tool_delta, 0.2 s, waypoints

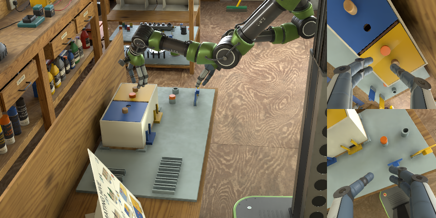R 128 942 1889, -46 88 8, 45 16 88, 34, tips 0 -26 145, 12 25 147, -12 25 147. L -147 880 1791, 0 100 0, -59 0 81, 38, tips 0 28 145, 12 -27 147, -12 -27 146. Base. Camera 1089, -2 49 87, 100 4 0

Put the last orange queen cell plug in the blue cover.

R501504500500500500499t500500500i500500500m500500500 L496503499500501500499t500500500i500500500m500500500 B493453472
